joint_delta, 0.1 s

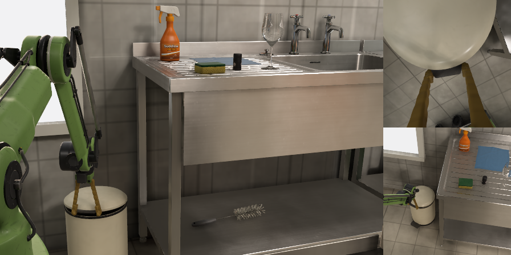R joints -74 74 141 -1 89 5, 288 838 373, 1 2 -100, 93 -36 0, 75. Torso joints 24. Camera 167 -728 1132, 31 91 -27, 95 -32 2

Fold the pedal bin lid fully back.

R499456489497475501492
